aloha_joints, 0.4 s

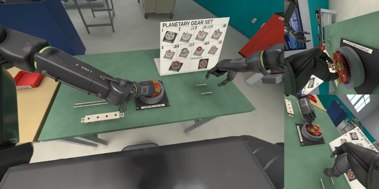R joints 124 106 -102 133 101 -74 -6, 351 -341 182, 1 0 -100, 82 58 1, 25, tips 12 13 105, 12 66 106, 5 36 62, -9 33 55, -18 33 50. L joints 112 21 -122 135 18 -42 41, 397 -66 100, 69 -13 -71, 18 98 1, 18, tips 12 -18 104, 13 -61 106, 5 -36 62, -9 -34 55, -18 -32 50. Torso joints 647. Base. Head -7 57. Camera 122 -10 484, 54 -6 -84, -12 -99 0
[1.963, 0.366, -2.129, 2.349, 0.318, -0.736, 0.713, 0.22, 0.012, -0.018, 0.104, 0.013, -0.061, 0.106, 0.005, -0.036, 0.062, -0.009, -0.034, 0.055, -0.018, -0.032, 0.050, 2.167, 1.848, -1.788, 2.318, 1.764, -1.290, -0.100, 0.31, 0.012, 0.013, 0.105, 0.012, 0.066, 0.106, 0.005, 0.036, 0.062, -0.009, 0.033, 0.055, -0.018, 0.033, 0.050, 0.647, 0.000, 0.000, 0.000, -0.117, 0.993]

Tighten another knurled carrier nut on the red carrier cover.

[1.946, 0.253, -2.065, 2.307, 0.451, -1.038, 0.847, 0.22, 0.013, -0.018, 0.104, 0.012, -0.061, 0.106, 0.005, -0.036, 0.062, -0.009, -0.034, 0.055, -0.018, -0.032, 0.049, 2.168, 1.847, -1.787, 2.318, 1.765, -1.291, -0.099, 0.31, 0.013, 0.013, 0.105, 0.012, 0.066, 0.106, 0.005, 0.037, 0.062, -0.009, 0.033, 0.055, -0.018, 0.033, 0.050, 0.646, 0.000, 0.000, 0.000, -0.117, 0.993]
